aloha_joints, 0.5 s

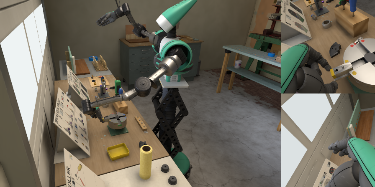R joints 101 56 -58 115 -126 101 -46, 508 -222 633, 76 40 -51, 40 -91 -11, 96, tips 15 -12 123, 21 106 124, 4 106 125, -13 107 122, -28 104 102. L joints 54 33 -40 34 92 -97 -81, 482 307 108, -35 -12 -93, -22 98 -5, 13, tips 15 -27 124, 15 -67 126, 6 -43 74, -10 -40 66, -22 -40 59. Torso joints 416. Base. Camera 347 1384 832, -9 -89 -45, -100 9 3
[0.942, 0.574, -0.699, 0.588, 1.611, -1.690, -1.413, 0.14, 0.015, -0.027, 0.124, 0.015, -0.067, 0.126, 0.006, -0.043, 0.074, -0.010, -0.040, 0.066, -0.022, -0.040, 0.059, 1.765, 0.974, -1.009, 2.013, -2.207, 1.756, -0.807, 1.00, 0.015, -0.012, 0.123, 0.021, 0.106, 0.124, 0.004, 0.106, 0.125, -0.013, 0.107, 0.122, -0.028, 0.104, 0.102, 0.416, 0.000, 0.000, 0.000]

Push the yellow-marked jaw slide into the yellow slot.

[0.948, 0.585, -0.696, 0.547, 1.594, -1.704, -1.456, 0.13, 0.015, -0.027, 0.124, 0.015, -0.066, 0.126, 0.006, -0.043, 0.074, -0.010, -0.040, 0.066, -0.021, -0.039, 0.060, 1.764, 0.974, -1.009, 2.012, -2.206, 1.755, -0.808, 1.00, 0.015, -0.012, 0.123, 0.021, 0.106, 0.124, 0.004, 0.106, 0.125, -0.013, 0.107, 0.122, -0.028, 0.104, 0.102, 0.416, 0.000, 0.000, 0.000]
